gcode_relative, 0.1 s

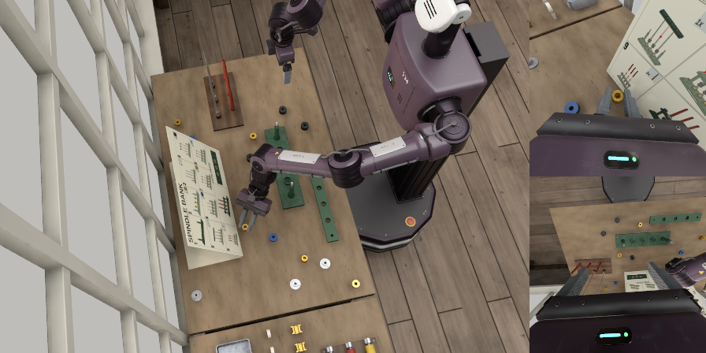R 463 -137 434, 0 0 -100, 0 100 0, 110. L 681 221 68, 47 54 -70, 76 -65 0, 21. Base. Camera 708 775 1744, -7 -39 -92, -97 24 -2

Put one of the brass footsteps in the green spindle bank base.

T2 G91 G1 X0.0 Y0.0 Z0.0 A0.0 B0.0 C0.0 S0.0
M100 (base) -0.1 7.9 -0.6
